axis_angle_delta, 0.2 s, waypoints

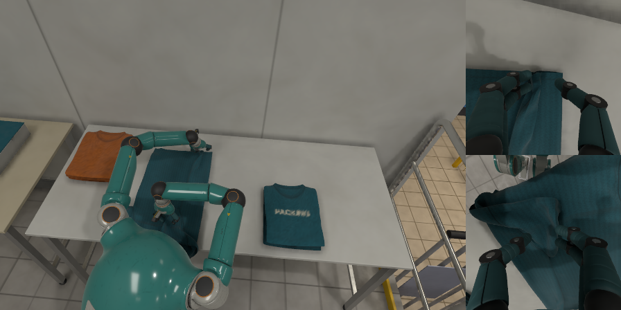R 269 148 94, 1 -1 -100, -22 98 -1, 37, tips 0 -27 146, 12 26 147, -12 27 146. L 736 313 58, 49 11 -87, 49 -85 17, 36, tips 0 27 145, 12 -26 147, -12 -26 147. Base. Camera -169 -452 1332, 57 35 -74, 56 -83 4

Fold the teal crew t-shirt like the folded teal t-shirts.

right position: 0.1 -1.0 0.6; rotation: -0.05 -0.01 1.00 2.2; gripper: 3.6; thumb: 0.0 0.0 0.0; index: 0.0 0.0 0.0; middle: 0.0 0.0 0.0
left position: -0.1 -0.1 0.3; rotation: 0.67 0.61 -0.43 0.2; gripper: 3.6; thumb: 0.0 0.0 0.0; index: 0.0 0.0 0.0; middle: 0.0 0.0 0.0
base: 0.0 0.0 0.0
